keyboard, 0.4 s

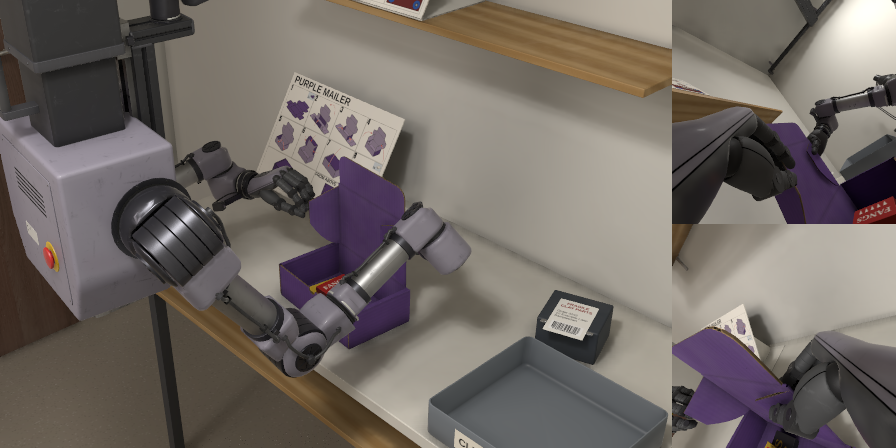R 104 925 1578, -72 40 56, 65 11 75, 4, tips 13 28 124, 20 46 124, 5 47 125, -11 48 121, -28 48 109. L -89 937 1700, 74 47 -49, -39 88 26, 2, tips 15 -38 125, 21 -56 125, 5 -54 125, -12 -56 122, -30 -57 109. Base. Camera 1872, -1 50 87, 100 2 0

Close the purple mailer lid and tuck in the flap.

R> x4 L> d9 s18 q2 z3 middle 0 -1 0
